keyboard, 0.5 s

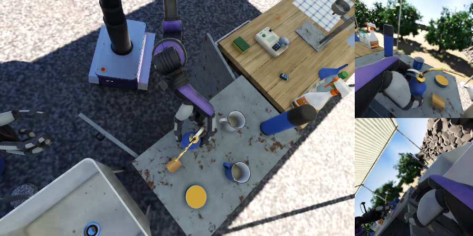R -457 744 171, 97 1 23, 23 0 -97, 66, tips 27 35 217, 36 128 219, 7 128 219, -22 129 213, -36 66 95. L 153 730 134, -10 68 -72, -99 -2 12, 69, tips 26 -32 218, 41 -127 219, 11 -127 219, -18 -75 98, -39 -73 89. Camera 1710, 12 95 29, 99 -13 0

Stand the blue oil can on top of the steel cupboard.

R> x1 L> d1 f16 s3 x15
